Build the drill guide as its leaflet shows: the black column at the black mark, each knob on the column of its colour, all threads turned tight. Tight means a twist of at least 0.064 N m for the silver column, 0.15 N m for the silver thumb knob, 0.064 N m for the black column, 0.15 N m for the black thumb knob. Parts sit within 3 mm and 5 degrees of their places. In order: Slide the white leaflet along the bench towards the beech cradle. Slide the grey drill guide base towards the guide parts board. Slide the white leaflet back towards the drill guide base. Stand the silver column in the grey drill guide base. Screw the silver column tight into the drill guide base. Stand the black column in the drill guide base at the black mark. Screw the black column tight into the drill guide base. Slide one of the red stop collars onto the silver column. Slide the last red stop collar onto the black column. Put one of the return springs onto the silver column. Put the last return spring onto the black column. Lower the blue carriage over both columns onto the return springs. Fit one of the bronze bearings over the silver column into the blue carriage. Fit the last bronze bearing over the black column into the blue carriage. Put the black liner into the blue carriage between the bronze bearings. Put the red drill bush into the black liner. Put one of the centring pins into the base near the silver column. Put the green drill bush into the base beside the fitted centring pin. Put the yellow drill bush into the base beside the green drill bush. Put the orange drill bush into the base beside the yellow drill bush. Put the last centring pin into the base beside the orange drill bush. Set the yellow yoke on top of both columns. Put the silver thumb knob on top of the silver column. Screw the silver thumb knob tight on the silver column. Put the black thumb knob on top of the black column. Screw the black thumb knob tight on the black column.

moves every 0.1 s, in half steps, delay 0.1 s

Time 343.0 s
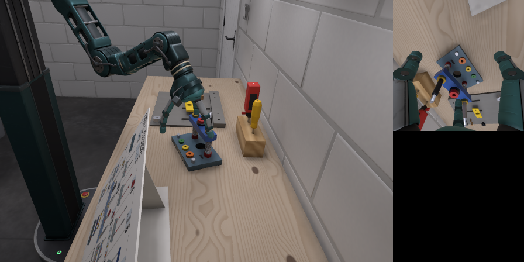C530 R499598426509600504428504569148t500414653i573542653m427542653e429564468

R501464506501502498500i490494500m510494500
R502442518509506496500t500509499i491495499m509495499
R507428537517512494500t500505499i491495499m509495499
R517434564530524489500t500505500i491495500m510494500
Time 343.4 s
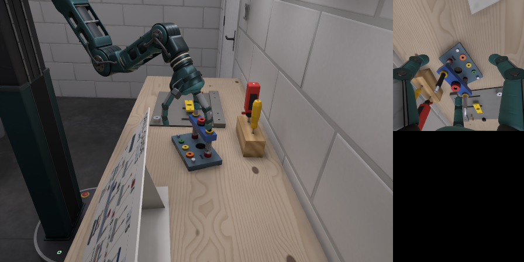C530 R500588429512599508431503572126t500430652i562536653m438536653e431562467

R529448590546534485500t500505500i490494500m511494500
R537464602554540485500t500506500i489494500m511494500
R544476607557544489500t500507500i491495500m504497500
R548486606560546492500t500508500i496498500m505497500
